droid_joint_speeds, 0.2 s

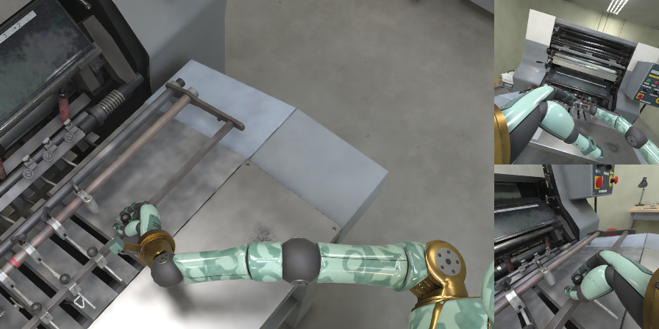R joints 109 4 -5 39 121 56 -21, 595 -365 1054, 71 -29 -64, -42 -90 -7, 6, tips 13 26 105, 13 53 105, 6 36 62. L joints 125 50 105 81 136 66 -129, 380 77 1346, -25 -85 -46, -95 30 -5, 81, tips 13 10 103, 18 -89 104, 3 -89 105. Torso joints 726. Camera 429 125 2176, -6 -46 -88, -100 10 2

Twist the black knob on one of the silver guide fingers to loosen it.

[0.00, 0.00, 0.00, 0.00, 0.00, 0.00, 0.00, 0.98, -0.001, 0.022, 0.000, 0.000, 0.000, 0.000, 0.000, 0.000, 0.000, 0.00, 0.00, 0.00, 0.00, 0.00, 0.00, 0.00, 0.00, 0.000, 0.000, 0.000, 0.000, 0.000, 0.000, 0.000, 0.000, 0.000, 0.000]
